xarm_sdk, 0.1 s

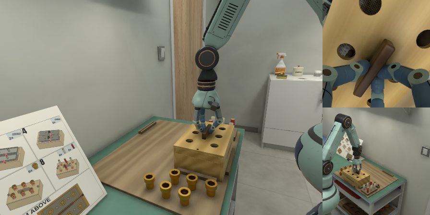R 355 179 122, 0 0 -100, 96 29 0, 7, tips 0 -18 146, 6 6 142, -6 6 142. Base. Camera 42 701 399, 68 -66 -30, -71 -71 -5
arm.set_servo_cartesian([355.1, 179.3, 121.8, -179.9, -0.1, 107.1])
arm.set_gripper_position(41)
arm.move_thumb(0.0, -17.9, 145.7)
arm.move_index(5.8, 5.8, 142.2)
arm.move_middle(-6.0, 5.7, 142.2)
base.move(0.0, 0.0, 0.0)

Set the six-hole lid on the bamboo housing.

arm.set_servo_cartesian([355.1, 179.3, 121.7, -179.9, -0.1, 107.1])
arm.set_gripper_position(52)
arm.move_thumb(0.0, -20.0, 145.8)
arm.move_index(7.8, 6.9, 142.3)
arm.move_middle(-8.1, 6.8, 142.2)
